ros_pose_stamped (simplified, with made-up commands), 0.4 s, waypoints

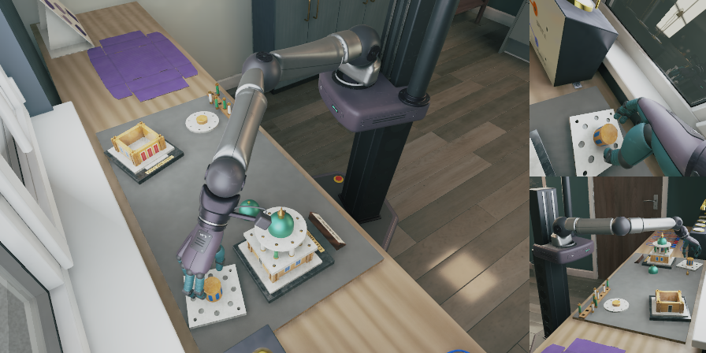R 622 511 87, 0 -1 -100, 72 69 -1, 54, tips 15 12 124, 24 82 125, 6 81 125, -10 40 66, -22 39 59. Base. Camera 603 901 798, -18 -66 -73, -96 27 -1
pose: {position: {x: 0.6217, y: 0.5113, z: 0.0873}, orientation: {x: -0.392, y: -0.920, z: 0.003, w: 0.000}}
gripper: {position: 0.0544}
thumb: {thumb_x: 0.0150, thumb_y: 0.0121, thumb_z: 0.1244}
index: {index_x: 0.0238, index_y: 0.0815, index_z: 0.1254}
middle: {middle_x: 0.0062, middle_y: 0.0813, middle_z: 0.1251}
ring: {ring_x: -0.0098, ring_y: 0.0400, ring_z: 0.0660}
little: {little_x: -0.0215, little_y: 0.0391, little_z: 0.0594}
base: {forward: 0.0000, left: 0.0000, turn_left: 0.000}

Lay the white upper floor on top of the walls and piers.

pose: {position: {x: 0.6205, y: 0.5151, z: 0.0835}, orientation: {x: -0.392, y: -0.920, z: 0.002, w: 0.000}}
gripper: {position: 0.0538}
thumb: {thumb_x: 0.0151, thumb_y: 0.0121, thumb_z: 0.1244}
index: {index_x: 0.0238, index_y: 0.0816, index_z: 0.1253}
middle: {middle_x: 0.0062, middle_y: 0.0814, middle_z: 0.1250}
ring: {ring_x: -0.0099, ring_y: 0.0400, ring_z: 0.0656}
little: {little_x: -0.0211, little_y: 0.0392, little_z: 0.0590}
base: {forward: -0.0007, left: 0.0001, turn_left: 0.000}
